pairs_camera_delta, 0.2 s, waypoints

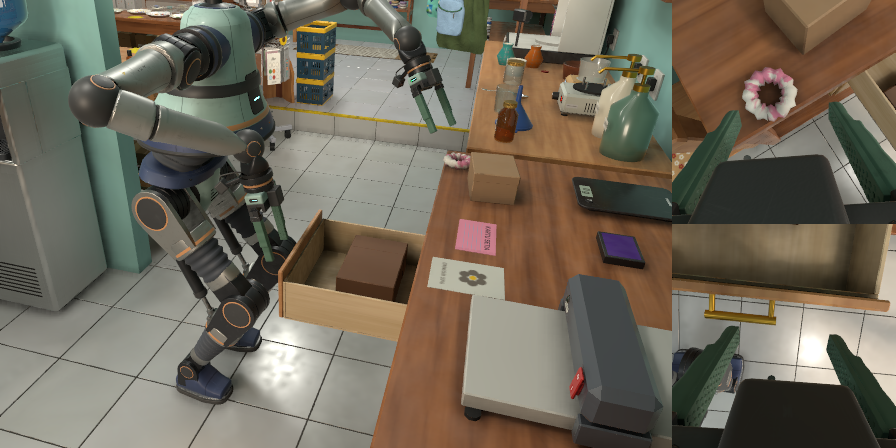R -130 45 1195, 20 87 44, -25 48 -84, 80. L 269 -252 1389, 39 92 5, -67 32 -67, 80. Camera 746, 4 -87 -49

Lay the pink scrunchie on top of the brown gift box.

R: position x=+1 y=+10 z=+4 rotation rx=-0.2 ry=+0.3 rz=+0.1 | L: position x=+25 y=+24 z=+20 rotation rx=-2.2 ry=+3.9 rz=-1.9
